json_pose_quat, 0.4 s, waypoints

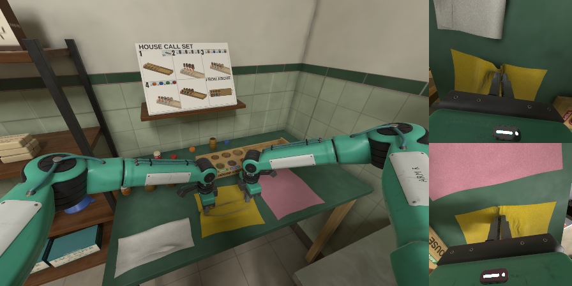R 571 -289 833, 0 0 -100, -100 -2 0, 5. L 568 -103 834, 0 0 -100, 100 3 0, 6. Base. Head -15 32. Camera 142 -25 1428, 82 -22 -53, -26 -97 0
{"right": {"position": [0.571, -0.289, 0.833], "rotation": [0.001, -0.715, 0.699, -0.002], "gripper": 0.005}, "left": {"position": [0.568, -0.103, 0.834], "rotation": [0.001, -0.697, -0.717, 0.000], "gripper": 0.006}, "base": [0.000, 0.000, 0.000], "head": [-0.262, 0.558]}

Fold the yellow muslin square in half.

{"right": {"position": [0.574, -0.289, 0.851], "rotation": [0.004, -0.717, 0.697, -0.002], "gripper": 0.000}, "left": {"position": [0.572, -0.103, 0.852], "rotation": [0.005, -0.697, -0.717, 0.002], "gripper": 0.000}}
